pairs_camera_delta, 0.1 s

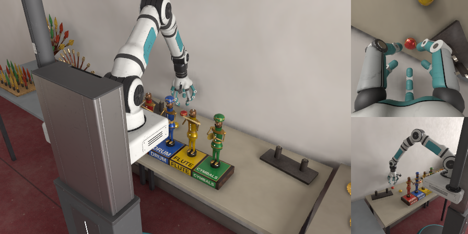R 42 -92 1655, 8 79 61, -48 -51 71, 62, tips 0 -39 147, 37 -12 147, 23 31 147, -23 32 147, -37 -12 146. Base. Camera 905, 0 -85 -53

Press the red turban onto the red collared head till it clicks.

position x=+1 y=+32 z=+23 rotation rx=+0.7 ry=+0.1 rz=-0.2 grip=+1 thumb thumb_x=+0 thumb_y=+0 thumb_z=+0 index index_x=+0 index_y=+0 index_z=+0 middle middle_x=+0 middle_y=+0 middle_z=+0 ring ring_x=+0 ring_y=+0 ring_z=+0 little little_x=+0 little_y=+0 little_z=+0 | base forward=+0 left=+0 turn_left=+0.0
